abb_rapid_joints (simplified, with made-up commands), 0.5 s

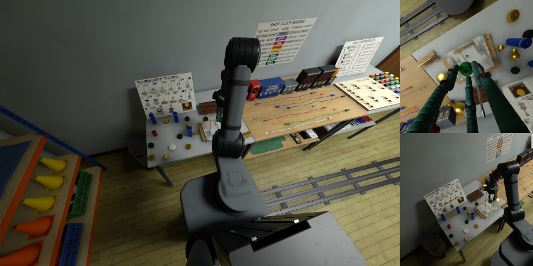R joints 9 14 26 120 -10 40 -47, 506 -149 947, 0 0 -100, -22 97 0, 38. Torso joints 793. Base. Head -17 56. Camera 7 147 1615, 53 -16 -83, -29 -96 0
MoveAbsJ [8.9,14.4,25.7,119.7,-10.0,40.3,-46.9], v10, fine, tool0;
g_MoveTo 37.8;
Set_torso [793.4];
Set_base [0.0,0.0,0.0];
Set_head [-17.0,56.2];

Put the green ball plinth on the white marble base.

MoveAbsJ [7.3,16.5,41.8,122.1,-5.1,18.3,-40.7], v200, fine, tool0;
g_MoveTo 35.2;
